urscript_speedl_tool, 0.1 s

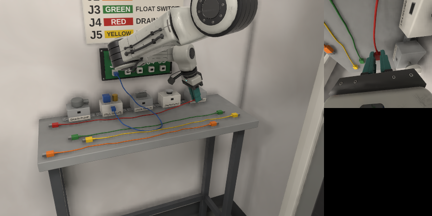R 164 462 1123, 30 94 16, -45 -1 89, 17. Base. Camera 1371, 1 42 91, 100 -2 0

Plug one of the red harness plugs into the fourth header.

speedl(in_tool([0.022, 0.001, -0.122, -0.19, 0.00, -0.71]), a=5)
rq_move(255)
set_base([0.000, 0.000, 0.00])
